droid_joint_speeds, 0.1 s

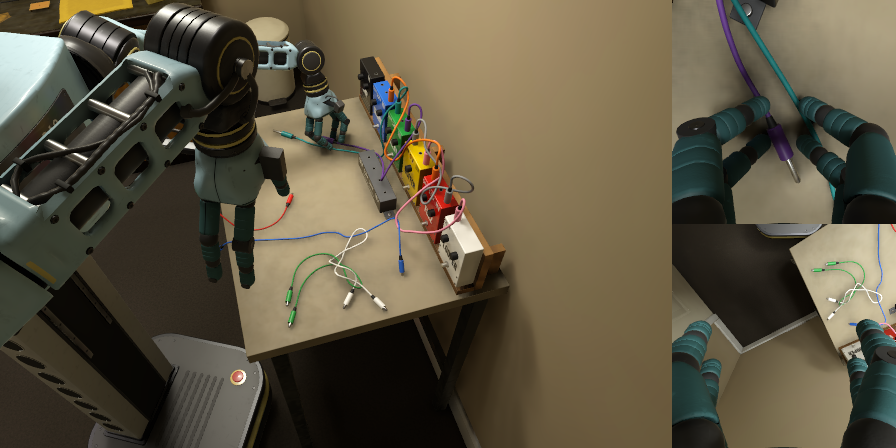R joints 123 21 -92 92 121 -98 -18, 410 -31 445, 0 0 -100, 0 100 0, 112, tips 19 -66 131, 19 66 131, -19 66 131, -19 -66 131. L joints -24 55 23 73 77 -69 21, 335 584 21, 24 -17 -95, -60 -80 -1, 22, tips 19 19 131, 19 -19 131, -19 -19 131, -19 19 130. Torso joints 757. Base. Camera 604 -349 888, -17 60 -78, 97 23 -4

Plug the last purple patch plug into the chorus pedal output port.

[0.00, 0.00, 0.00, 0.00, 0.00, 0.00, 0.00, 0.00, 0.000, 0.000, 0.000, 0.000, 0.000, 0.000, 0.000, 0.000, 0.000, 0.000, 0.000, 0.000, -0.06, 0.10, -0.02, 0.15, -0.11, -0.06, 0.23, 0.80, 0.000, 0.000, 0.000, 0.000, 0.000, 0.000, 0.000, 0.000, 0.000, 0.000, 0.000, 0.000, 0.000, 0.000, 0.000, 0.00]
